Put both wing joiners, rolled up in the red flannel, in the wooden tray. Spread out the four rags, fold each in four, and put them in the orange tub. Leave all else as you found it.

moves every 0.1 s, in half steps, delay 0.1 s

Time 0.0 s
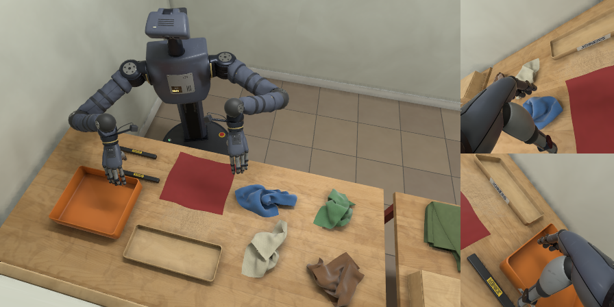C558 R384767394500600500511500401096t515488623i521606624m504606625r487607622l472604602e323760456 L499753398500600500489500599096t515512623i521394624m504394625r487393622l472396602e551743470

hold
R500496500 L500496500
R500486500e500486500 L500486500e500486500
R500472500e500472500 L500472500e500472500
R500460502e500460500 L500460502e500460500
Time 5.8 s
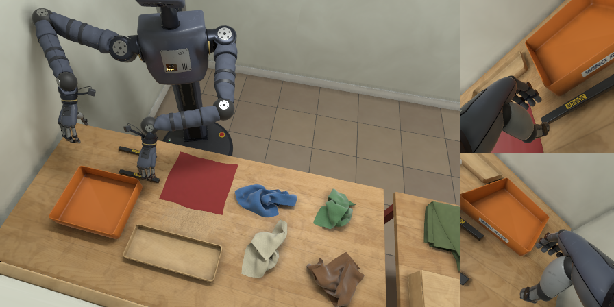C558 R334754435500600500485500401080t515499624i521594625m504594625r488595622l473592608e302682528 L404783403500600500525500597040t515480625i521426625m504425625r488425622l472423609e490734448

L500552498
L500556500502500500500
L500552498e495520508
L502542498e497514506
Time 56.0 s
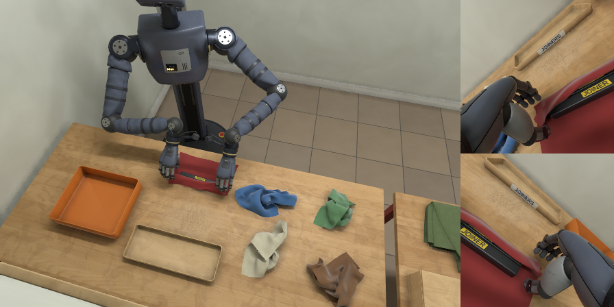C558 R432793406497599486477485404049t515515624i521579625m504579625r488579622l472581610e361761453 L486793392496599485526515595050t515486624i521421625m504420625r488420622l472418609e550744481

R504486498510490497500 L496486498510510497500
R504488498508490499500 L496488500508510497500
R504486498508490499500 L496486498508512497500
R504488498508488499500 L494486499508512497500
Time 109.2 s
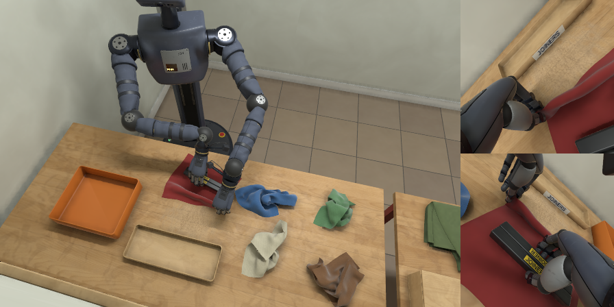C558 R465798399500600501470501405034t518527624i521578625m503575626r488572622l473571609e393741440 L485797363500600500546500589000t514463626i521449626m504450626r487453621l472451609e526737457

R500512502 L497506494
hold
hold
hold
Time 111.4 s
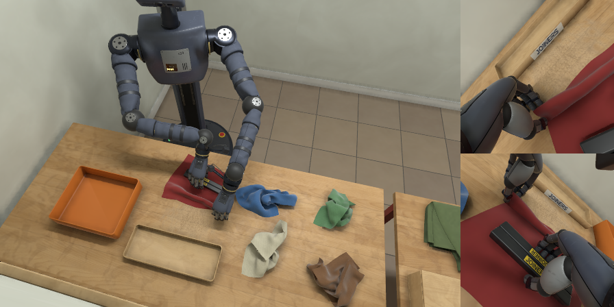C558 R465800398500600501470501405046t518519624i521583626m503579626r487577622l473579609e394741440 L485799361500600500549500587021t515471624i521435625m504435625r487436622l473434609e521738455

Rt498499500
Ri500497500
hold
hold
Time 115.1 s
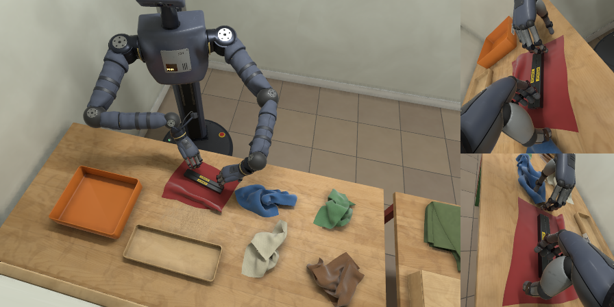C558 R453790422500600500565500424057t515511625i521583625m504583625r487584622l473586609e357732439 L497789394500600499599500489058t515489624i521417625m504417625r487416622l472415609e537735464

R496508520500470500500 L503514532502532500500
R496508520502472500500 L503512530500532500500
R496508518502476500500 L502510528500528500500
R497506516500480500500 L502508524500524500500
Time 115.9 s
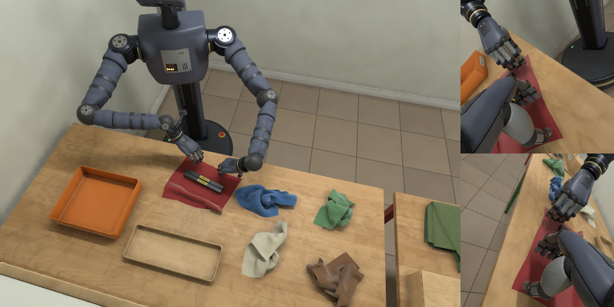C558 R452793429500600500587500451057t515511624i521583625m504583625r487584622l473586609e351730440 L498794405500600500588500452058t515489624i521417625m504417625r487416622l472415609e537737464

L500500500
hold
R500500500 L500502500
R500506498 L500506498
R500512498 L500510496
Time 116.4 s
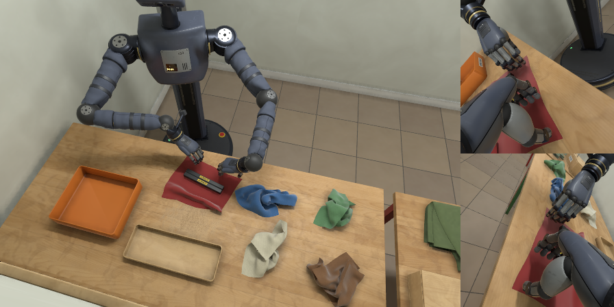C558 R452794429500600500587500451057t515511625i521583625m504583625r487584622l473586609e351729440 L498794405500600500588500452058t515489624i521417625m504417625r487416622l472415609e537738464

R498518498500500502500 L499516494
R498520500 L497520494
R500520500 L497520494500500498500
R500518498 L499516494
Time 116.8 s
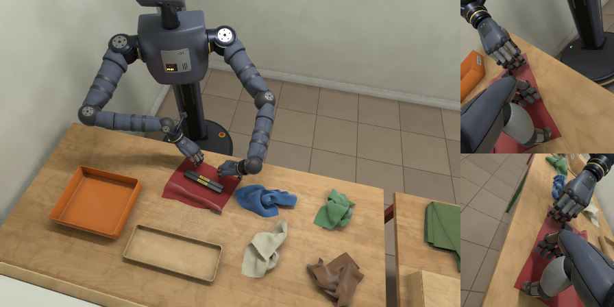C558 R452798429499600500587501451057t515511625i521583625m504583625r487584622l473586609e352731440 L498798404500600500588500452058t515489624i521417625m504417625r487416622l472415609e535739463

R500512498 L500512496
R500508498 L500508498
R500504500
L500500500
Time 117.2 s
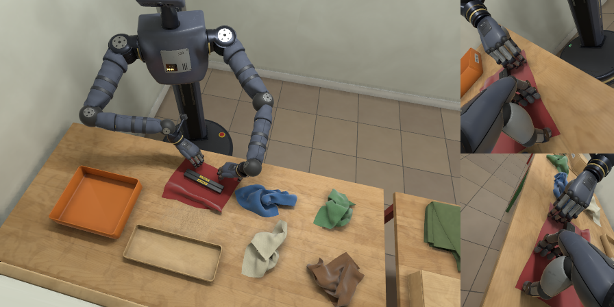C558 R452800428499600500587501451057t515511625i521583625m504583625r487584622l473586609e352733440 L498800403501600500588500452058t515489624i521417625m504417625r487416622l472415609e533739462

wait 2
L500500500
R500502500 L500502500
R500504500 L500504500
R500504500
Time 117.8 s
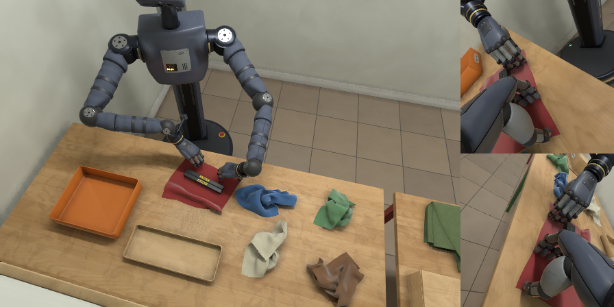C558 R452800428499600500587501451057t515511625i521583625m504583625r487584622l473586609e352733440 L498801403501600500588500452058t515489624i521417625m504417625r487416622l472415609e533740462

L500502500
R500504500 L500504500
Lm500499500
Ri500501500 L500504500
hold
L500506500
R500504500 Lm500499501
Rm500500501
Li500499500
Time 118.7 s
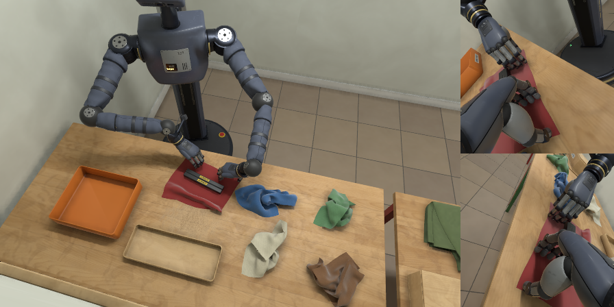C558 R452801428500600500587500451058t515510624i521583625m504583625r487584622l473586609e352734441 L498801403500600500588500452058t515490624i521417625m504417625r487416622l472415609e532740462

hold
Ri500501500 Lm500498501
Rt500505500i500495500m500495500r500495500l500495500 Lt500494500i500505500m500504500r500505500l500505500
R502506498 L498506502m500505500
R504506498i500495500m500495500r500495500l500495500 L496504502i500505500r500505500l500505500
R504506498t500504500i500495500m500495500r500495500l500495500 L496504502t500496500i500505500m500505500r500505500l500505500
R504504496t500504500i500495500m500495500r500495500l500495500 L496506502t500496500i500505500m500505500r500505500l500505500
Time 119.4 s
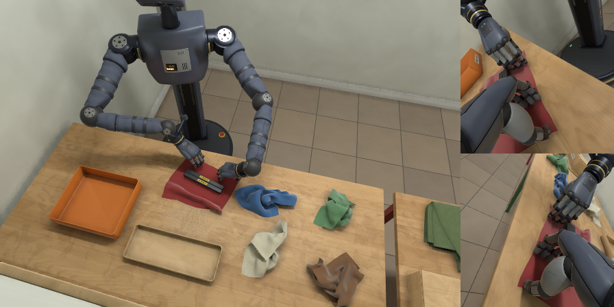C558 R453801428500600500587500451051t515513624i521579625m504580625r487579622l473580609e353734440 L497801403500600500588500452049t515485624i521421625m504421625r487421622l472420609e532740462

R506506495t500504500i500495500m500495500r500495500l500495500 L496506502i500505500m500505500r500505500l500505500
R506506495t500505500i500495500m500495500r500494500l500495500 L496506502t500496500i500505500m500505500r500505500l500505500
R504506498i500495500m500495500r500494500l500495500 L496506502t500496500i500505500m500505500r500505500l500505500
R504506496t500505500i500495500m500495500r500494500l500495500 L498508502i500505500m500505500r500505500l500505500
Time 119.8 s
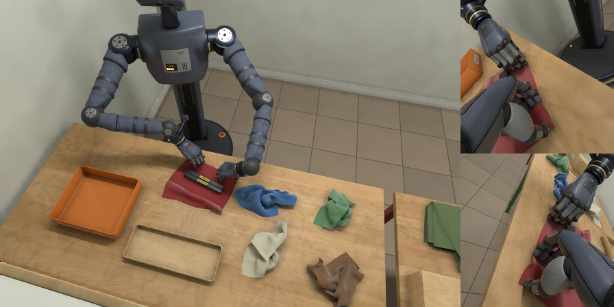C558 R454801428500600500587500451043t515516625i521574625m504574625r487573622l473574609e354734440 L496801404500600500588500452040t515481624i521426625m504426625r487427622l472426609e533740463

R506506495t500505500i500495500m500495500r500494500l500495500 L498508502t500496500i500505500m500505500r500505500l500505500
R506506495t500506500i500494500m500495500r500494500l500495500 L498508502t500496500i500505500m500505500r500505500l500505500
R504506496t501506500i500494500m500495500r500494500l500495500 L496508502t500496500i500505500m500505500r500505500l500505500
R504506496t501506500i500494500m500495500r500494500l500495500 L496508502t500496500i500505500m500505500r500506500l500505500
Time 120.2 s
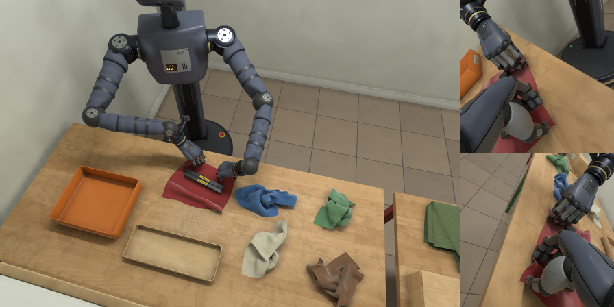C558 R455801427500600500587500451033t514521625i521569626m504569625r487565622l473568609e355734439 L494801405500600500588500452031t515477624i521431625m504431625r487434622l472433609e533741463

R506508495t501506500i500493500m500495500r500494500l500495500 L498508502t500495500i500505500m500505500r500506500l500505500
R506506495t500506500i500493500m500495500r500494500l500495500 L498508502t500495500i500505500m500505500r500506500l500505500
R504506498t500507500i500493500m500494500r500494500l500495500 L496508502t500495500i500505500m500505500r500506500l500505500
R504508498t500506500i500492500m500494500r500494500l500495500 L496508502t500495500i500506500m500505500r500506500l500505500
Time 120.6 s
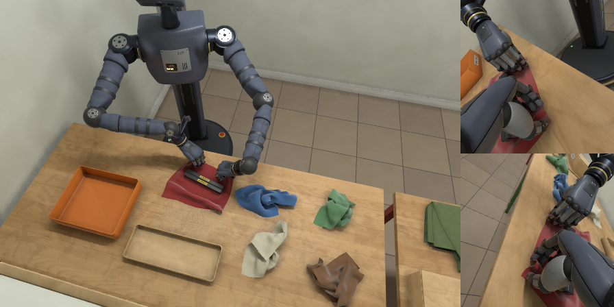C558 R456800426500600500587500451020t515527625i521563626m504562626r487557622l472561609e356734439 L493801405500600500588500452021t515472624i521436626m504437625r487441622l472439609e533741463

R504508496t500507500i500491499m500494500r500494499l500495500 L498508502t500495500i500506500m500505500r500506500l501505500
R504508496t500507500i500491499m500494500r500494499l500495500 L498508502t500495500i500506500m500505500r500506500l501505500
R504508498t500507500i500496499m500494500l500495500 L498508502t500495500i500506500m500506500r500506500l500505500
R504508498t500507500m500494500l500495500 L498508502t500495500i500507500m500506500r500505499l500505500
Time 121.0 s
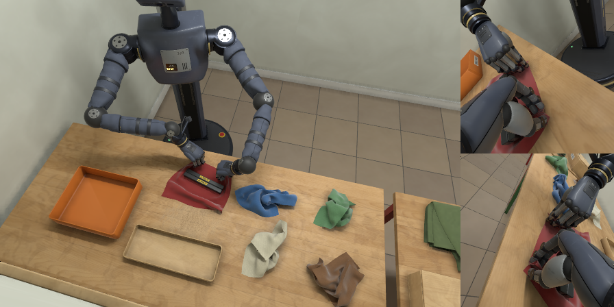C558 R457800426500600500587500451005t515535625i521556627m504555626r487550621l472555609e357734439 L492801406500600500588500452010t515467625i521442626m504443626r487448622l473445609e534741464

Rt500508500m500494500r500499500l500496500 Lt500494500i500507499m500506500l500504500
Rt501506499i500496499m500498499 Lt500494500i500508498m500506499
Rt501511496i500492498m501496498 Lt500493499m500502499
R500508498t502517494i499488497m501494497 L504508498t500492497i499506498m500504498
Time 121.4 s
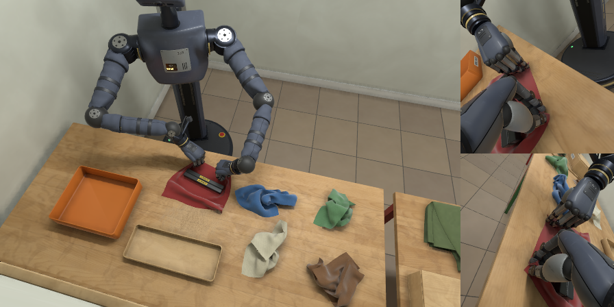C558 R458800425500600500587500451000t514538626i521555626m503551627r487547621l472550609e358734439 L491800406500600500588500452001t515464626i522448626m504448626r487453621l472451609e534741464

Rt502519493i499488496m501493497 Lt501486495i499509496m500506497
R498506500 Lt501481493i498512495m500507497
R498506500
hold
